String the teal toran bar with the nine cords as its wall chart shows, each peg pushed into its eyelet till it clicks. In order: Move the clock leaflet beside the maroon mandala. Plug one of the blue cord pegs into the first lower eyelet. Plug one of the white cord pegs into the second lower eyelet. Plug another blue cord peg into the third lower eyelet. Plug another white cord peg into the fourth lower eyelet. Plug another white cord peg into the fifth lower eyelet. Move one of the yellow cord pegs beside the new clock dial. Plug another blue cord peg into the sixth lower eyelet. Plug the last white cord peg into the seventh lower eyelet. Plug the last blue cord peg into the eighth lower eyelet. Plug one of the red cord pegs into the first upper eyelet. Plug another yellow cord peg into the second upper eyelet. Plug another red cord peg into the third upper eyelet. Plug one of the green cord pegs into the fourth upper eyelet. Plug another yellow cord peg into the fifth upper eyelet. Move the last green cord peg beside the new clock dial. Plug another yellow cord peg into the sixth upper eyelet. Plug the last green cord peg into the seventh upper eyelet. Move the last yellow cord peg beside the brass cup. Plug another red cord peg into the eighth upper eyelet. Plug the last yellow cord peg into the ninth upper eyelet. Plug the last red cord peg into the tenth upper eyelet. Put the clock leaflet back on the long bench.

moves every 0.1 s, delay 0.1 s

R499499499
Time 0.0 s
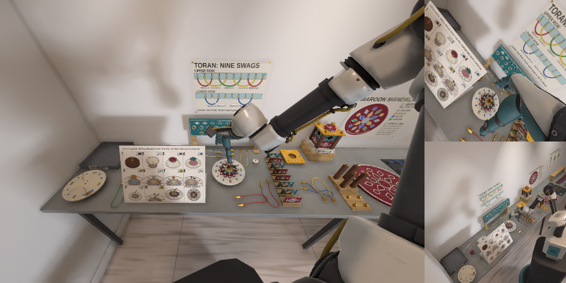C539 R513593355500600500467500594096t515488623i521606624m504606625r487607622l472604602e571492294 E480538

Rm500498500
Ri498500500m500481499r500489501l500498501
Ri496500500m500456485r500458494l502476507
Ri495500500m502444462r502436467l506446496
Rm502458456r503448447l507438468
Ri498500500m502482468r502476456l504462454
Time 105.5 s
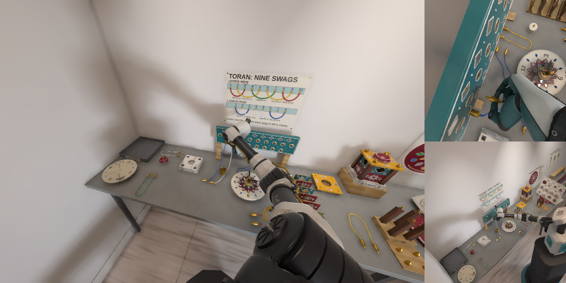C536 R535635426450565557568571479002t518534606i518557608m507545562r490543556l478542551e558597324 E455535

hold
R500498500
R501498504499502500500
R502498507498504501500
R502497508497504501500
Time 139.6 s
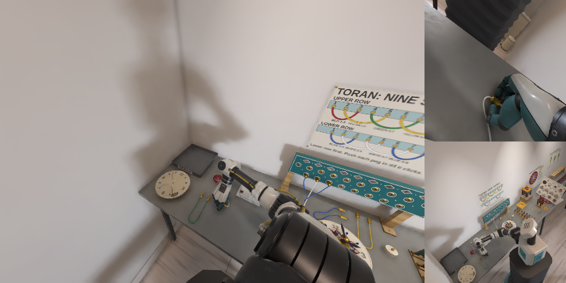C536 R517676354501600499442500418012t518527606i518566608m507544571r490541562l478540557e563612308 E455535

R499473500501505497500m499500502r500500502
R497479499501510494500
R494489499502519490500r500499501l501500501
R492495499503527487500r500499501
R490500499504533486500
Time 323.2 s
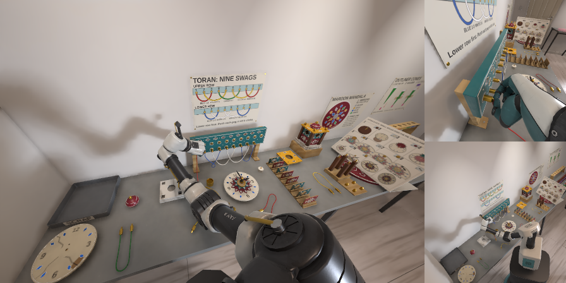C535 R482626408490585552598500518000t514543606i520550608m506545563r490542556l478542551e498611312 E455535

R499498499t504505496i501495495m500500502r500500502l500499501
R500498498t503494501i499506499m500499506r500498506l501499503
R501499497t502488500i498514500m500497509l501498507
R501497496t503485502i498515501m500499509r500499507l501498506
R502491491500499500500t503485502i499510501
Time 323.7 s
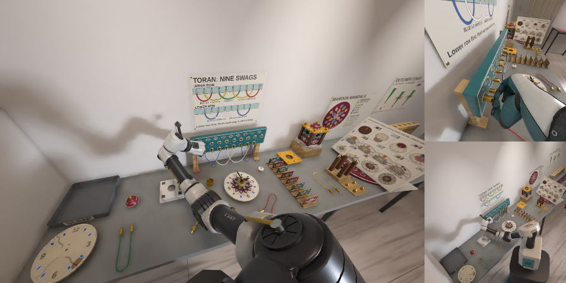C536 R482626408490585552598500518000t515539605i519556607m506543568r490541561l479541554e499611312 E455535

R503486486499497500500t502492501r500499503l500499502
R503490482498492500500t501499500r500500502l500500502
R502498480496486500500t500502500r500500501
R502510476494477499500t499502500
R501518473493470499500
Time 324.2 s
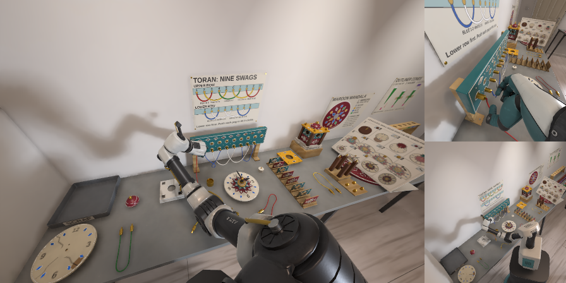C536 R483623402485586548596501528012t518527607i518566608m506543574r490540566l479539560e502616308 E455535

R500523470493464499500
R500524468494462498500
R499523467495460497500
R499524466496460497500
R498522465496460497500
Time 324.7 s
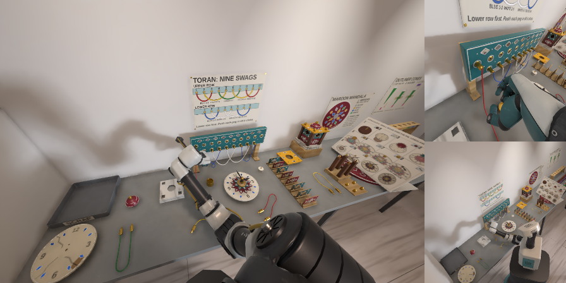C536 R482634387467591525567504575012t517528607i518566608m506543574r490540566l479539560e521628297 E455535

R498523464496460496500
R498522462497460496500
R499523461498460497500
R500522460498460498500
R500522458498460498500
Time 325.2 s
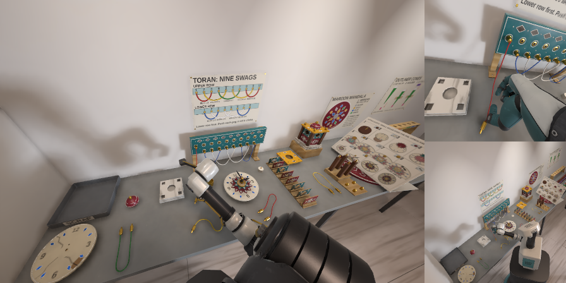C536 R481646370466594497508506600012t517528607i518566608m506543574r490540566l479539560e544630289 E455535

R501522456498460499500
R502522454498460500500
R504522453498460502500
R505521452498460504500
R506521451498462506500
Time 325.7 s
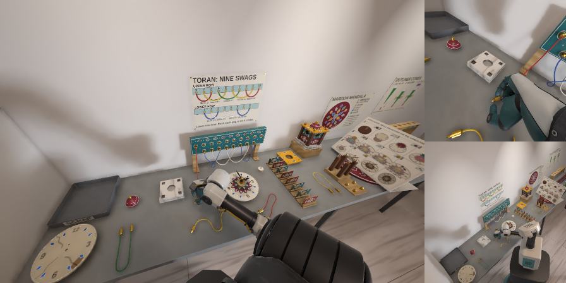C535 R481657348477594475445508583012t517528607i518566608m506543574r490540566l479539560e566623286 E455535

R507519453499465508500
R506516461499472508500
R505511471499480507500
R503506485499489504500
R501502494
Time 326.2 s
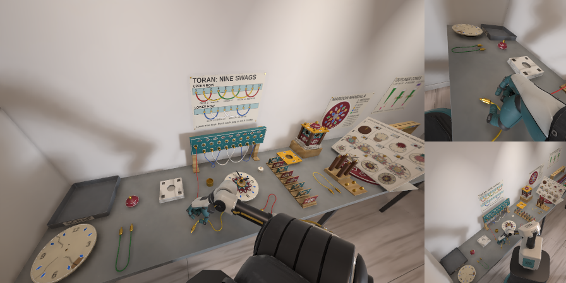C535 R484665327483592464411501545012t517528607i518566608m506543574r490540566l479539560e578616286 E455535

hold
hold
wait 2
R498499501
R497500501
hold
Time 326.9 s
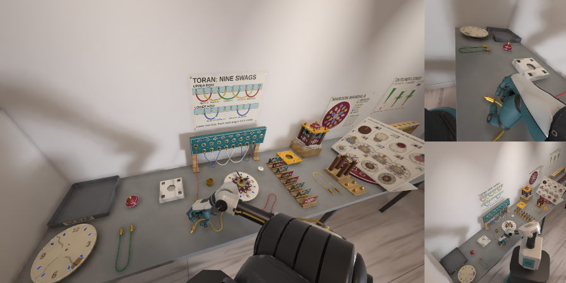C535 R485666326483591463409500541012t517528607i518566608m506543574r490540566l479539560e579615286 E455535

hold
hold
R495506500
R492513500500501500500
R489516499
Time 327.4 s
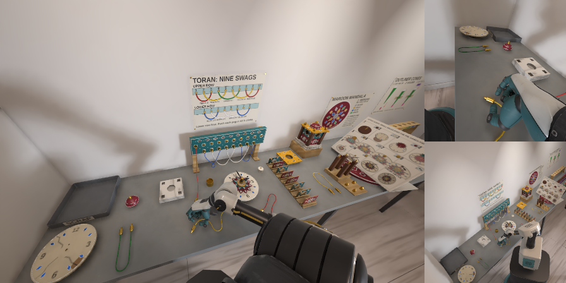C535 R484668326483591463409500541012t517528607i518566608m506543574r490540566l479539560e577616285 E455535

R491515499500501499500
R493513499
R495512499
R497509498501501500500
R498507498
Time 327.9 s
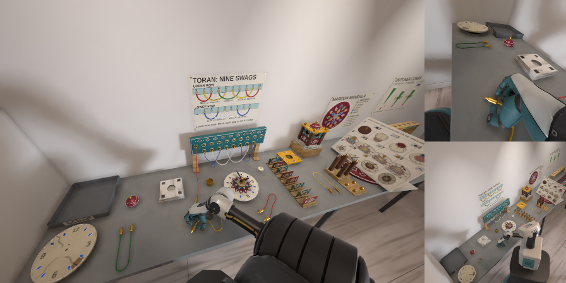C535 R481675326483591463409500542012t517528607i518566608m506543574r490540566l479539560e569624279 E455535

R498505498
R498504499
R499502499
hold
hold
R499500500t500504500i500495500
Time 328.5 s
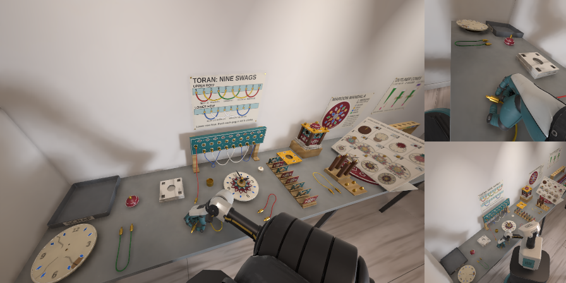C535 R481677326482591464410500543011t517528606i518566608m506543574r490540566l479539560e567625277 E455535

hold
Ri500495500
Rt500503500i501495500
Ri501495500
Rt500498500i501495500
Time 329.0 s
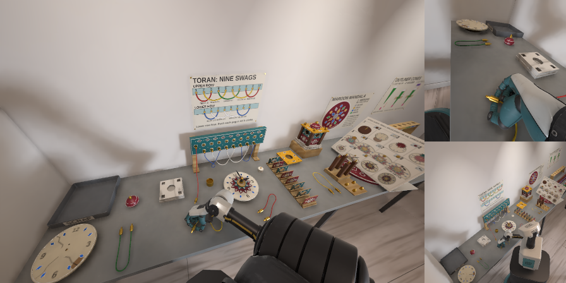C535 R480677326483591464410500543004t518532606i518560608m506543574r490540566l479539560e567625277 E455535

Rt500499499i500499499
Rt500503498i500497497m500500499r500500498l500500498
Rt501508496i501494496m500500497r500500497
Rt500508497l501500497
R499495500t500504499i501496499m500500497r500500497l501501497
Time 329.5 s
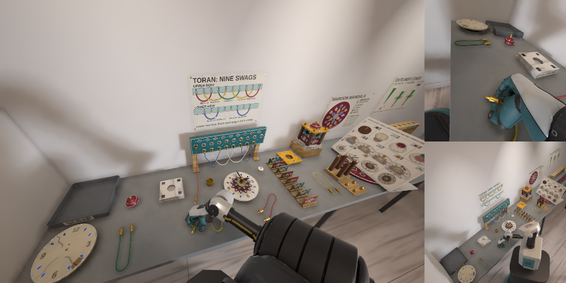C535 R481677326483591464410500543001t518534605i519557607m507543572r490540564l478539558e567625277 E455535

R500489502t500502500m500500497r500500497
R501482505499499499500m500500497l500500498
R502476508497498499500m500500497r500500497l500500498
R502471510495496498500i500496498m500500497l500500498
R503469512492495496500
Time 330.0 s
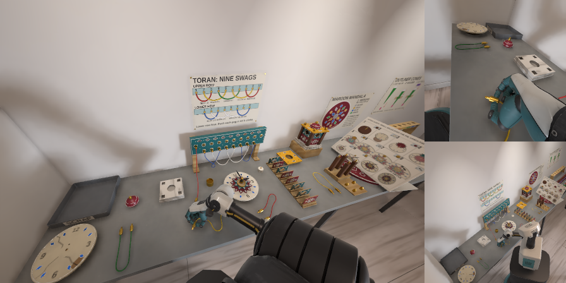C535 R481671328484591461409502542001t518534606i519557608m507543567r490540560l479540554e570623282 E455535

R505466513490495495500m500500497r500501498l500501498
R506462513490495494500
R510455513489495493500
R514448513487494491500m500501499r499501499
R520441515485494489500t500503498
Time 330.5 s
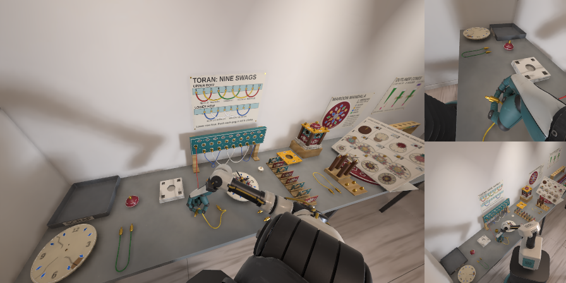C536 R486653333496584446407516533001t518534606i518557608m507544564r490541558l478541552e573611300 E455535

R523436517484495488500t500504498i501495498r500501499l500501499
R525433517484496489500t500505497i501494497r500501499
R525432516484497491500t500506497i501493496m500501499
R524435513485498493500t501507497i502492496
R523437512486499495500i502491495
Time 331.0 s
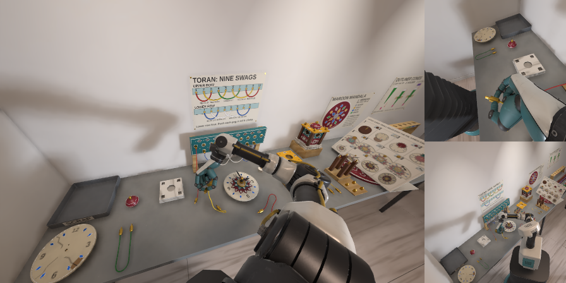C536 R498623340513568427409538519002t518534606i518557608m507545563r490542556l478542551e576588319 E455535

R521443509488500496500
R518448508490501497500t501509496i501490495r500501499
R513454506491503496500
R508459505493506494500
R502467504494510492500
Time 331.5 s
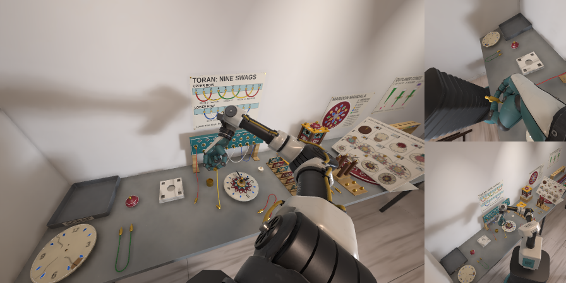C536 R506597344515553417412546514002t518534606i518557608m507545563r490543556l478542551e577573325 E455535

R496474503495513489500t500506498i501493497
R489482502497517487500t500503499i501496498
R484489501499519485500t501505498i501494497
R479496500500522484500t501506497
R474502500500525484500t501507497i501492496
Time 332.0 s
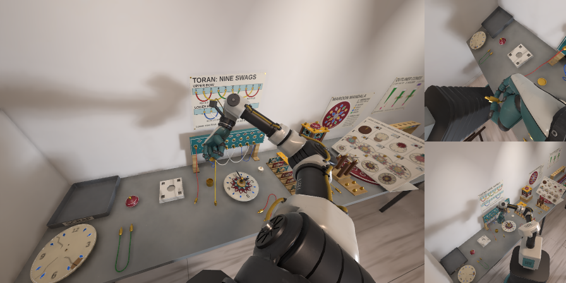C536 R503588345503547412429563531002t518534606i518557608m507545563r490543556l478542551e576570326 E455535

R471505501500528485500t501508496i502491495
R471506501500528487500t501509496
R473504501501527489500i502490494
R476502501501524491500
R480501501501521493500t501508496i501492495
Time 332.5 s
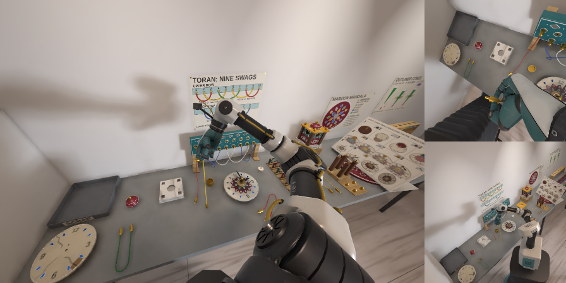C536 R489590346475549417464575555002t518534606i518556608m507545563r490543556l478542551e572576327 E455535

R483503500500519495500t501505498i501495497
R489509502500518494500t501504498
R498516508499519491500t501505498i501494497
R509519516499520487500t501506497i502493496
R519518523499522485500t501507497i502492496
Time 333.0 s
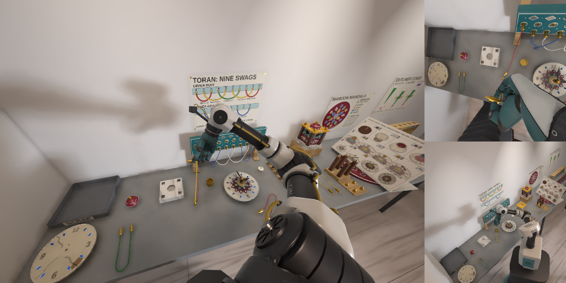C536 R484595349456553427492578562002t518534606i518557608m507545563r490543556l478542551e570581327 E455535

R527514529502524483500t501508496i502491495
R535510535504528481500t501507497i501492496
R539507540506532481500t501508496i501491495
R542507543507535482500t501509496
R542509544507537484500
